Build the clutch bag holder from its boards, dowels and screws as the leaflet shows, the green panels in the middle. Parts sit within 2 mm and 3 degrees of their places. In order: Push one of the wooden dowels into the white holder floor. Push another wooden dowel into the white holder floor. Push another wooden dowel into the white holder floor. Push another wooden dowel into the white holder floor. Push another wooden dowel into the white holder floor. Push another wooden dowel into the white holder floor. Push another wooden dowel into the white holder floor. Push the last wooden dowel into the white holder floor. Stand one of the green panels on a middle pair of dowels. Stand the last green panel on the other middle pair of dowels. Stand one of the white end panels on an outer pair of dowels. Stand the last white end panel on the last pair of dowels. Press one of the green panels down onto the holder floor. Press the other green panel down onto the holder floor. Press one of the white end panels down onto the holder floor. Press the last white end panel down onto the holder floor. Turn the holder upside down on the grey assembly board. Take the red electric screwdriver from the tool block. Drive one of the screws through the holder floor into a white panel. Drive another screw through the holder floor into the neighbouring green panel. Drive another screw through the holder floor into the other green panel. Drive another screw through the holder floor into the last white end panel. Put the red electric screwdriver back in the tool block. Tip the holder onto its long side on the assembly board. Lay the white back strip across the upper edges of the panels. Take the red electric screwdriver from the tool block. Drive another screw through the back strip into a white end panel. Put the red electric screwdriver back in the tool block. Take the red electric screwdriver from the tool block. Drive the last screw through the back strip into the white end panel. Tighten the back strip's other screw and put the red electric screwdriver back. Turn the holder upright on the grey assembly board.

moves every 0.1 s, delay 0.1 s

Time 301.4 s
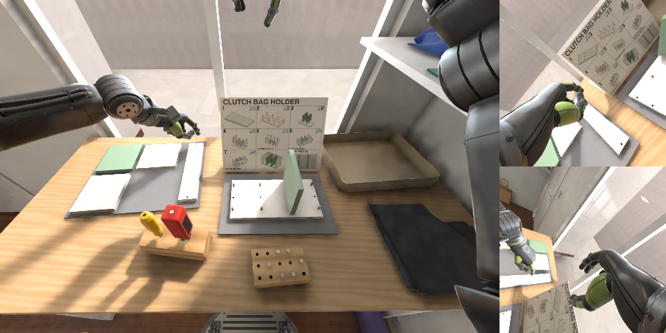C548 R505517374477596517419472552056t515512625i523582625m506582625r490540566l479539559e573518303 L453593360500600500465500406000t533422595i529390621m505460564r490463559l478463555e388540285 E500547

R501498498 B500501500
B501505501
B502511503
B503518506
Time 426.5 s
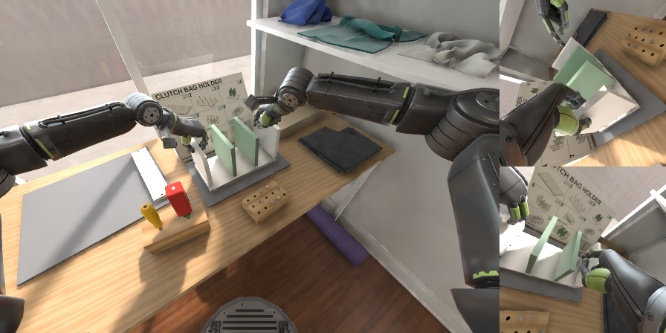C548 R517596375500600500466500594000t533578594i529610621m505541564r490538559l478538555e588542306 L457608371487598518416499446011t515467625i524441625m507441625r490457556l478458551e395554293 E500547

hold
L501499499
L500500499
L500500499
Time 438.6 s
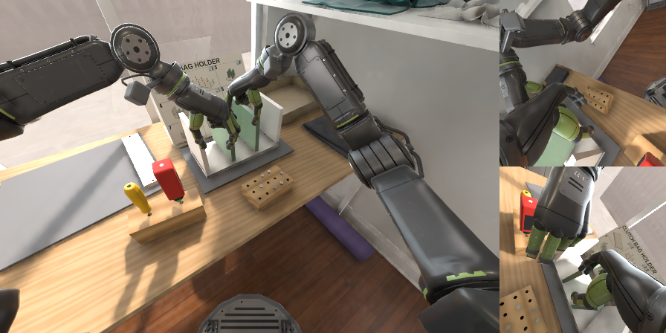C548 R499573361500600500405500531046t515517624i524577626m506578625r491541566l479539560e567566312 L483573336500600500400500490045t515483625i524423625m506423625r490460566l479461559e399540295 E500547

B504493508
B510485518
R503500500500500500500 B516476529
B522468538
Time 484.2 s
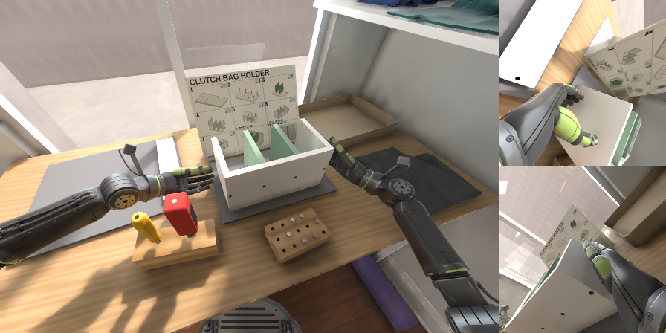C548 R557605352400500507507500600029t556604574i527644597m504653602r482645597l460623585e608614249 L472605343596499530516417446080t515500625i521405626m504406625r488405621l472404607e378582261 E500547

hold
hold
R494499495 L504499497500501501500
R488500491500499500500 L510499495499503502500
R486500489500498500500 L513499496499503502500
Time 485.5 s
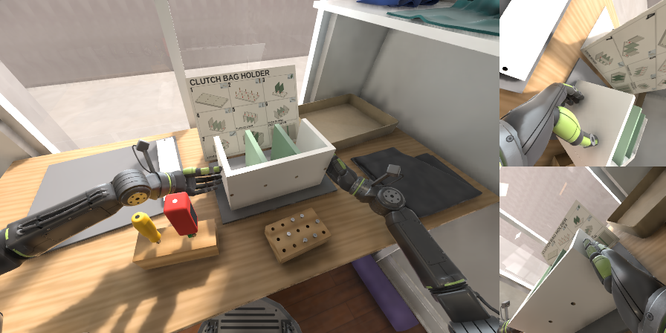C548 R549605348401500510510500599032t555605572i527647593m504657597r482648593l460624583e609614245 L479606343596503527518417447080t515501624i521406626m504407625r488405621l472404607e382586265 E500547

Rm501495506 Lt500499500i501499500
Rt501498504m501494507r501494507l500498503 Lm500498501
R485494494499494499500t501497504i500494507m501494507r501493508 L512493500499502498500
R485487494497493498500t499498504i501494508m501494508r501493508l500497504 L512487500497502498500
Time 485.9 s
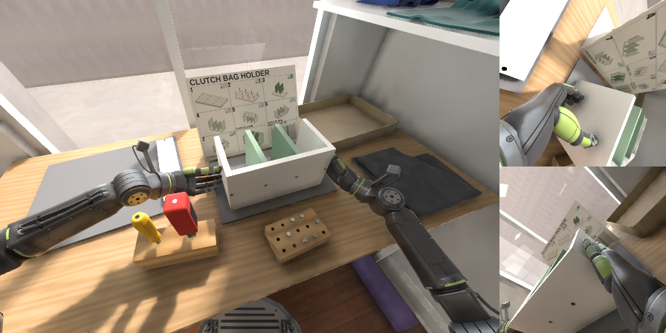C548 R549605348401500511511501599032t556605573i526646593m504656598r482648594l460624583e610613245 L479606343596503527518417447080t515501624i521406625m504406625r488405621l472404607e382586265 E500547

R485483495495493498500t497499504i501493508m502494508r501492509 L512485501495501497500
R485481494493493497500t499498504i501492509m502492509r502492509l501498503 L512484501493500495500i500501500
R484478494490493495500t501497503i502492508m503492509r502491509 L511485501490500494500t504502500
R483476495487493494500t502497503m503492509r503491510 L511484501487500494500t506504500
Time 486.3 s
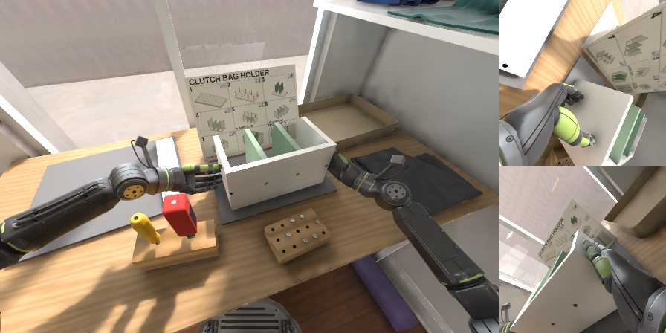C548 R549600348401502511511509599031t553605575i526645595m503656599r481647595l459624583e616607246 L479603342596502527515412455079t511498624i521404625m503403625r488405621l472404607e381584266 E500547

R483476496485493494500t504497502l501496504 L512484502485499493500t508505500i500502500m501504501
R484476497483493494500t503497502i502492508l502496505 L512485503484499493500t509505500e508498518
R484477498483493495500t503498501r502490511l501497503 L512486503483499493500t510506500i499502500m501505501
R483477500483494495500m503492509l502496504 L512487503482499493500t510506500
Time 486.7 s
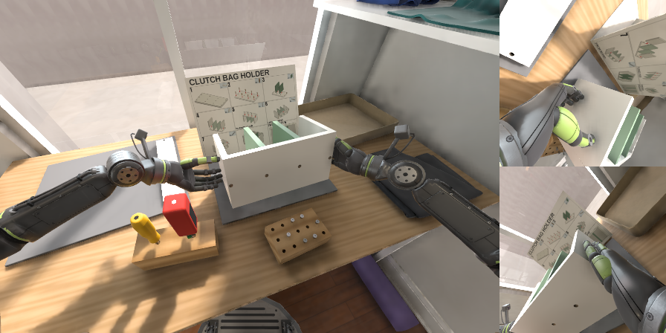C548 R549592350401513509513531594031t553604575i526645595m504656599r482647595l459624584e627588254 L479599343596500528507403475079t511498624i521406625m504403625r488405621l472404607e382582269 E500547

R483479501483494495500t504498501i502492509m503491509r502489511l502496504 L512488502482499492500t510506500i499500500m500506501
R483480502483493496500 L511489502483499492500i500499500
R482482502483493497500t504498501i502492509m503490510r503489511l501496504 L511491502483499493500t507504500m498508501
R482483503483494498500t505498501l501496504 L511492503482499493500
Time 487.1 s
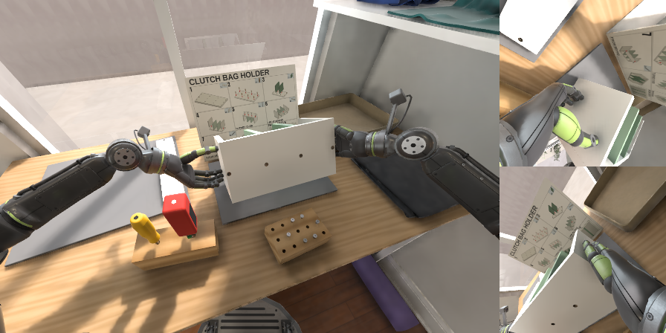C548 R548586353403524505518554582031t554603575i527644596m504655600r482646596l460623585e626580264 L479597344596499530498400502084t517502624i520406625m506401625r488405621l472404607e384582273 E500547

R482485503483494498500t505498500i502491509m502490511l501496505 L511494503482499493500t504501500m498510501
R482487504482494499500m502489511r502489511l501495505 L511495502482499493500t503500501m498510502
R481489505482494499500t503499500l501496505 L511497502482498492500t502499501m498510502
R481491505483494500500t505498500r502489511l500497504 L511498502482498492500m498510502
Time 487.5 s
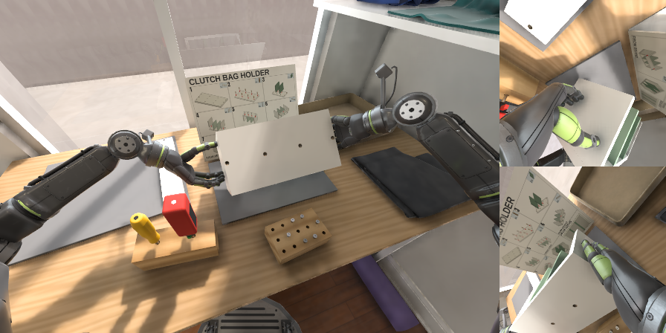C548 R547583357406533498524572565032t557602575i527644596m505654601r483646596l461622586e621576277 L479597344595500532490405528084t518504624i521406625m505403624r488405621l472404607e386583276 E500547

R480493505482495500500t503499500r502488512 L511499502482499493500t501499500
R480496506482496500500t500500499m501489511r501488512l500497503 L511499503482499493500t501498500m498511502
R481497506483496501500i501491509 L512500503483498493500t500498500
R481499506483496502500t498501500i500491509m501488512 L512502503484498493500t499497500
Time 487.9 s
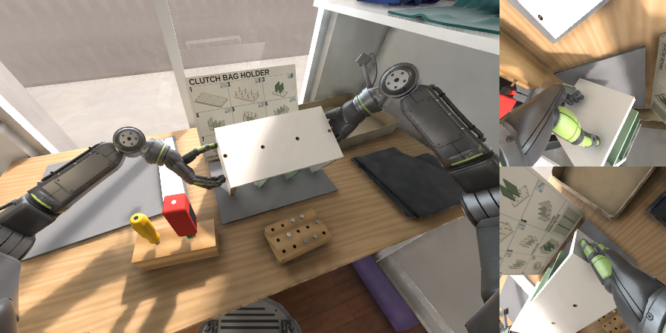C548 R546583362409540487532585541032t560602574i528644596m505654601r483646596l461623585e609570292 L479599345594501533482419555083t518503624i521406625m504404625r488405621l472404607e390585279 E500547

R481500505484497502500t496502500l500496503 L512502502484499493500m498512501
R481501504485497502500m500488513 L512502502485498494500t498497500
R482500503486498503500r501487513 L512501502488498494500t497496500
R482500501488498504500m500487513r500487513l499496505 L512501503490498495500m498512501
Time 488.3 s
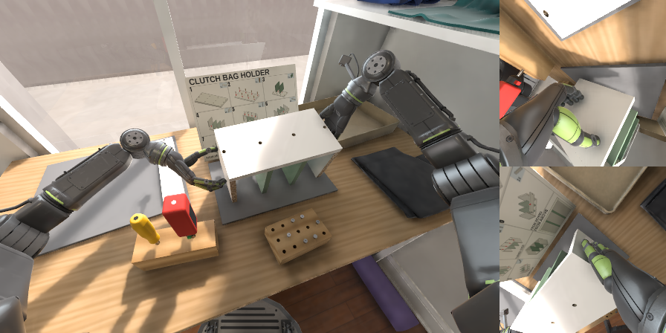C548 R545586366412542477538590522031t556604574i528644596m505655601r483646596l461622585e598565301 L480603345594503534477435572083t519503624i521406625m504404625r488405621l472404607e393588281 E500547

R483499499491498504500m500489512l499496504 L512499503492498496500t495495501
R483498498493499505500i499491510l499496505 L512497503495499496500t495494501m498513501
R484500497l499497503 L512499502497499497500t494494501
R485503496i499490510m499487513 L512502502t494493501
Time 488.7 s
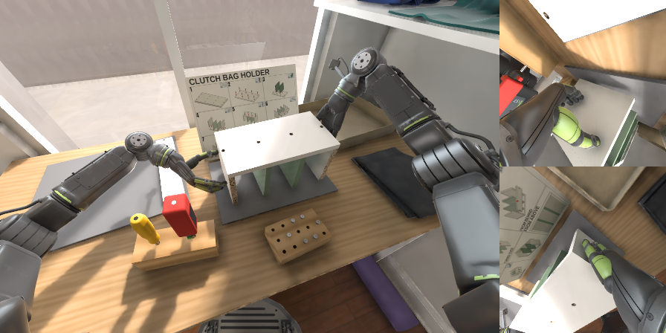C548 R544588368414543472541590513031t556604574i528644596m505655601r483646597l461622586e593563304 L480605345594504533475443578084t518504624i521406625m504405625r488405621l472404607e394589281 E500547

R485504495l499497503 L512503502t494492501
R485502495m500486513r500487512 L512502502501498498500t494491501m499512502
R485499495m500488511 L512500502t495491500
R484496494m500488511r500487512l498498502 Lt498492500
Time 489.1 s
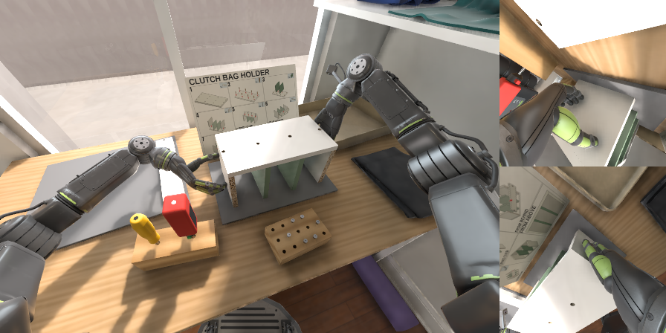C548 R544592368414543472541590513030t556604574i527644596m504654601r483645597l461622586e593564304 L480609345594504533475444579080t513502624i521406625m502409624r488405621l472404607e395590281 E500547

Rm500486512r500487512 Lm501506503
Rt499500500 Lt501495501m501505503
R484495495l498498502 Lt502496501m502504503
R485496495m500487512l499499502 Lt503497501m502503503
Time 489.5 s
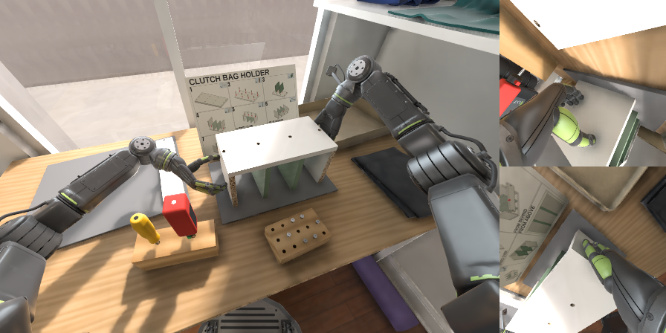C548 R544593368414543472541590513030t555604574i527644597m504653601r483645597l460622586e593565304 L480609345595504532475444579075t511498624i521406625m502410625r487405621l472404607e395590282 E500547

R487498496t499501501l499499501 L510497503m502502503
R493497498 L505496502t503498500m502501503
R501494500t500500501i499490509 L499495500t503499500m502500503
R507493498504500509500t495502500m500488511 L491492498503497500500t502502500m502499502
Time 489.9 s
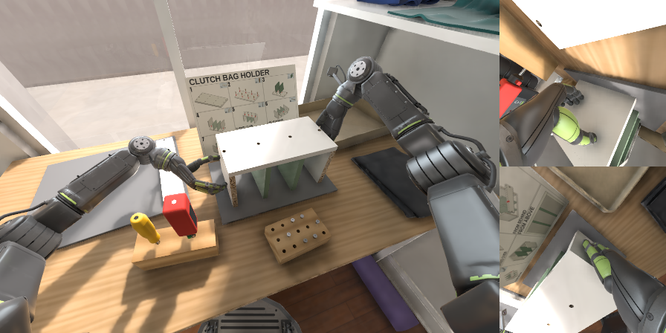C548 R546593369414541471539591513026t556604575i527639601m504649605r483641602l460619590e592564305 L479608345594504533475444579074t515496625i521406625m504409627r487405621l472404607e395590281 E500547

R511492494511500509500t495502500m500491509l500503496e527509483 L484487495506498500500t500504500m501499501
R515494490516501509500t497501500i499499501m500495505r500494505 L481482493510499502500
R516495489520501509500i500506495m500496504r500503498 L481479493514500503500t500498500i500504500m499500498r500504500l501504502
R514495491521499504500t502499500i500507494m500507494r500508493l500503496 L483478496516504504500i500505501m499501498r500505500
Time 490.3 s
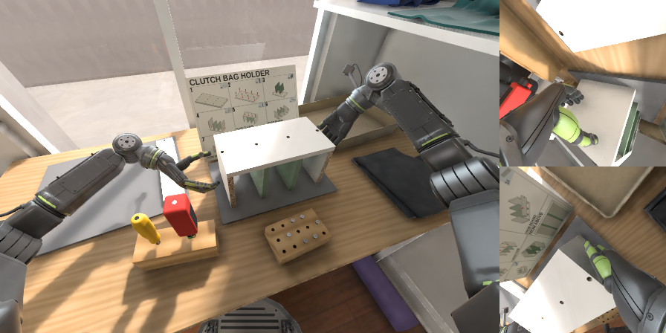C548 R551591367409537480528589534018t552605575i526636604m504640614r483633609l460620589e607571295 L472601343594501534476433570077t515500625i521407625m505409627r488406621l472405607e388586276 E500547

R509494494521497497500t503499500i501506494m500511489r500509492 L484479498516509505500t500497500i500504500m499502498
R503490498521494492500t503499500i501504496m500511489r500508492 L482478501517514506500t500498500i500502500m500500499
R498485500521493488500m500506494 L479477503518518506500t500485500i500508500m500503499
R495482501520492487500r500503497 L480476506519519507500t500498500i500502500m500501500
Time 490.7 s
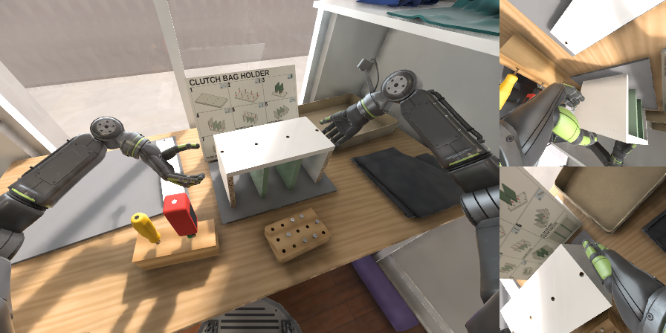C548 R554588366414548486532574560028t555604575i527643598m504652603r482643599l460620588e613572289 L465593343598502519491417555070t515496625i521411625m504410625r488410621l473408608e387582277 E500547

R493481501518491487500 L481477508520520507500t500503499i500498500
R491480501516491486500 L483479510520520508500
R488480500514491486500 L484481511520519508500t500503500
R486480499513490487500 L486483512520519508500t500501500
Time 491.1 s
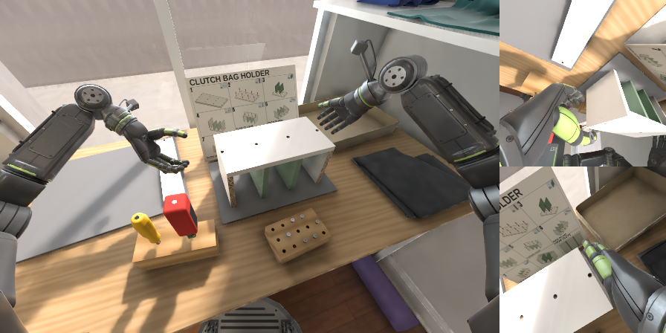C548 R550580367430570492535545582029t555604575i527643597m504653602r482645598l460620588e613567290 L456584346598514488516404523069t515496624i521411626m504411625r488410621l473408608e391574287 E500547

R485480498512489488500 L487484513520520508500
R485481496511488488500 L489485514520520508500e510474517
R484482494511488487500e494486508 L490486513520519509500e507471513
R482484492511488488500 L490486512520519509500e506470511
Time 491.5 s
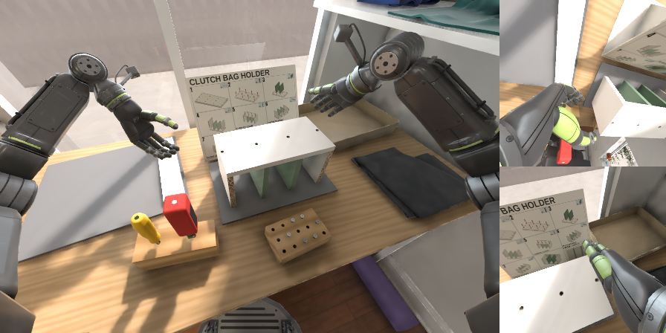C548 R545573366443582494527526593029t555604575i527643597m504653602r482645598l460620588e611563292 L451579351590529468528404491070t515496624i521411626m504411625r488410621l473408608e395566293 E500547

R481484491510488488500 L491486512520519509500
R480487489508488488500 L492486511520519509500
R479487488508487489500 L494487509520520509500
R479490486508486490500 L495488507520520509500
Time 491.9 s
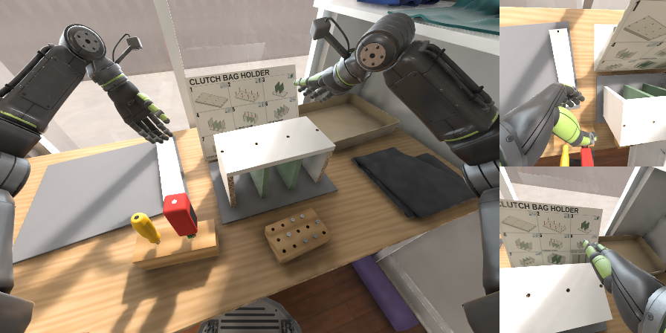C548 R536567362463593498510506599029t555604575i527643597m504653602r482645598l460620588e607557297 L446574356571555455531419450070t515496624i521411626m504411625r488410621l473408608e398555297 E500547

R479492484508486490500 L496488505519519509500
R478493482507486490500 L496487503519519509500
R477495480506485490500 L497487500520519509500
R477498479506484491500 L498486497520520509500
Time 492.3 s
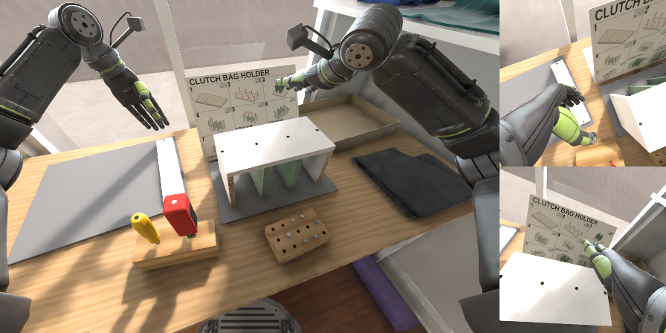C548 R528565356476597502491496600029t555604575i527643597m504653602r482645598l460620588e604555299 L443570358551574456524439424070t515496624i521411626m504411625r488410621l473408608e398552297 E500547

R476501477506484492500 L499486494519520509500
R477504476506483492500 L500486491518520509500
R477507475505482493500 L501486488518520509500
R478512474504480494500e496502503 L502486484518520509500
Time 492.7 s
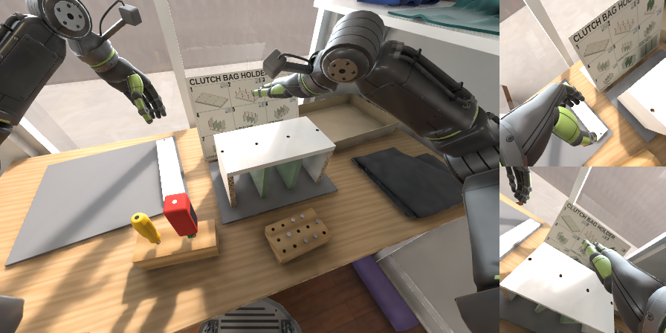C548 R518566346488599506465490593029t555604575i527643597m504653602r482645598l460620588e600553301 L442565356528591468504466406070t515496624i521411626m504411625r488410621l473408608e394551293 E500547

R479517473504479495500 L503486481518520509500
R482522475504478497500 L503487480518520509500
R485527478502477498500 L503490480516520509500
R491526486501479500500 L503494484512516507500
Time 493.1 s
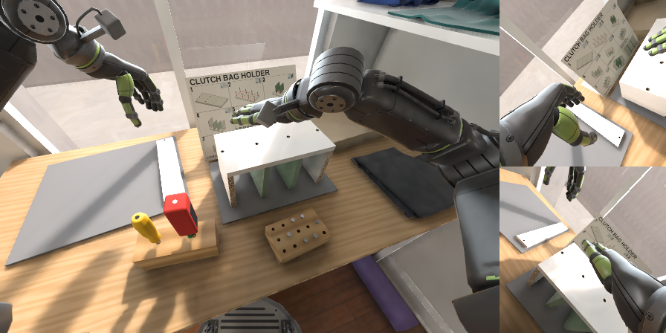C548 R508577335493599509433488573029t555604575i527643597m504653602r482645598l460620588e600559302 L442560348505600492474494404070t515496624i521411626m504411625r488410621l473408608e386551284 E500547

R496521493500484501500 L503497491508511505500
R500513497499491501500 L502499496504507503500
hold
hold
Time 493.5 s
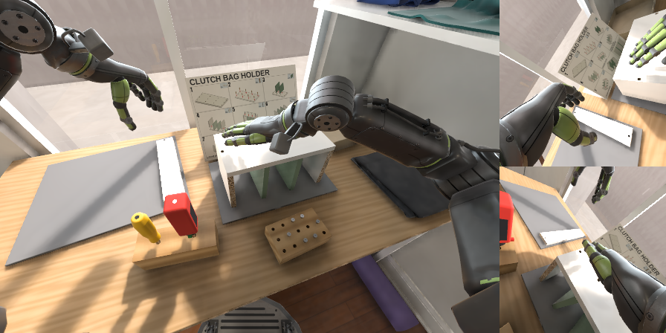C548 R507583333491599507422488562029t555604575i527643597m504653602r482645598l460620588e601564300 L442560346499600500463500407070t515496624i521411626m504411625r488410621l473408608e384552282 E500547

hold
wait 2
L502498499
hold
L502499499
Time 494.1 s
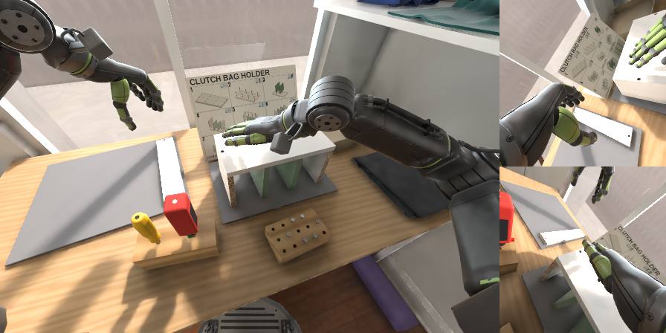C548 R507583333491599507423488562029t555604575i527643597m504653602r482645598l460620588e602564300 L442560346500600500463500407070t515496624i521411626m504411625r488410621l473408608e384552282 E500547

hold
L501499499
hold
R501500499 B500499501
B499493506
B498484513
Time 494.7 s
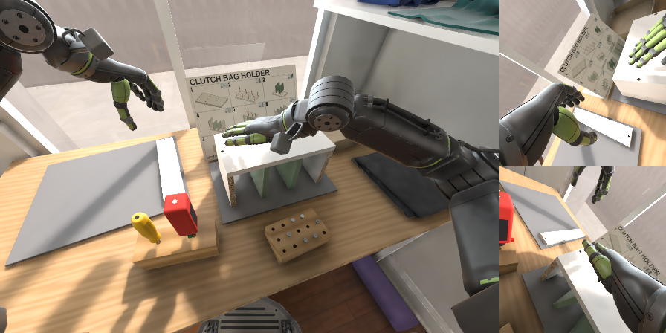C548 R507583333491599507423488562029t555604575i527643597m504653602r482645598l460620588e602564300 L442560346500600500463500407070t515496624i521411626m504411625r488410621l473408608e385552282 E500547

B497475520
R505498498 B496466526
B496458533
R502499499 B496451539
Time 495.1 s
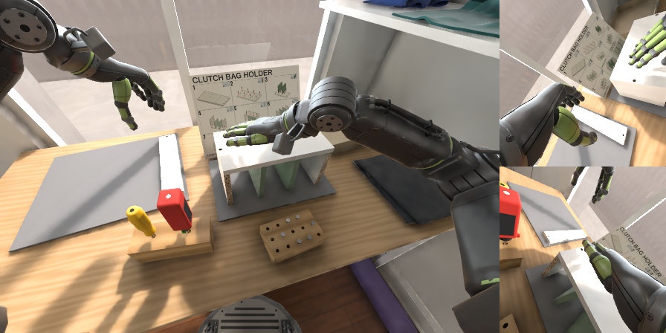C548 R508583333491599507423488562029t555604575i527643597m504653602r482645598l460620588e605564301 L443560346500600500463500407070t515496624i521411626m504411625r488410621l473408608e387552281 E500547

B495445544
B494440548
B494437551
B495435552
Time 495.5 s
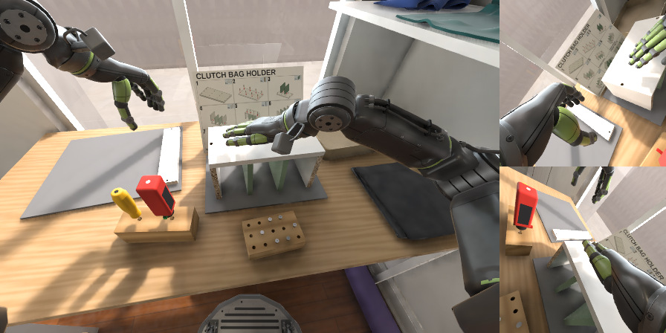C548 R508583333491599507423488562029t555604575i527643597m504653602r482645598l460620588e603564300 L443560346500600500463500407070t515496624i521411626m504411625r488410621l473408608e385552283 E500547

B495434553
B495434553
B495435552
B495438549
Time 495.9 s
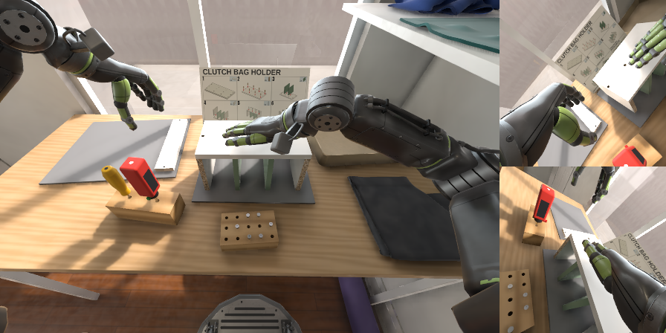C548 R507583333490599507423488562029t555604575i527643597m504653602r482645598l460620588e603564302 L442560347500600500463500407070t515496624i521411626m504411625r488410621l473408608e387552280 E500547

B495443545
B495449541
B495455536
B496462530
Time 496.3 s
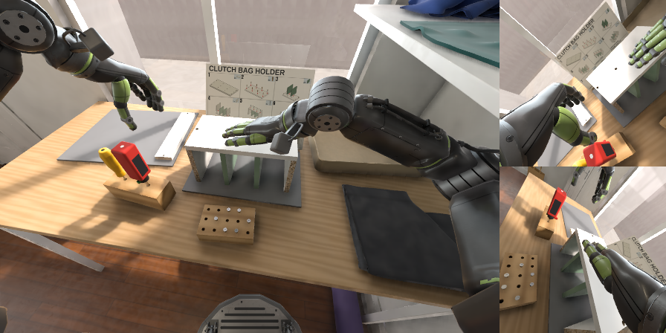C548 R507583333490599507423488562029t555604575i527643597m504653602r482645598l460620588e602564301 L442560347500600500463500407070t515496624i521411626m504411625r488410621l473408608e385552281 E500547

B497471524
B498480517
B499489509
hold
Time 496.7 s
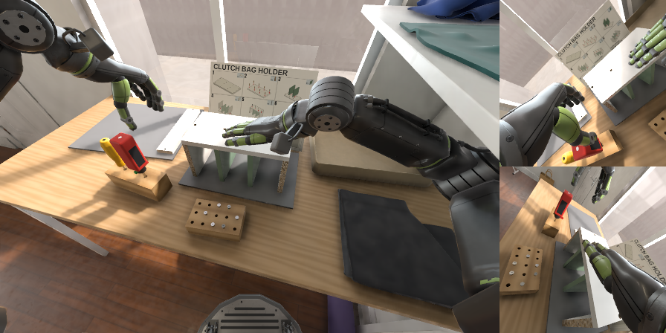C548 R507583333490599507423488562029t555604575i527643597m504653602r482645598l460620588e601564300 L442560347499600500463500407070t515496624i521411626m504411625r488410621l473408608e383552282 E500547

hold
hold
hold
hold
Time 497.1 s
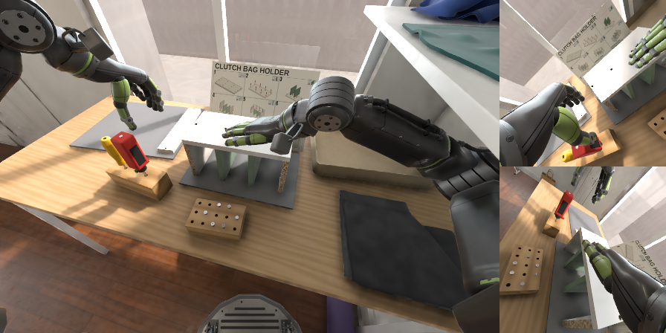C548 R507583333491599507423488562029t555604575i527643597m504653602r482645598l460620588e602564300 L442560346500600500463500407070t515496624i521411626m504411625r488410621l473408608e385552282 E500547

hold
hold
hold
R507503499501500501500 L493498498
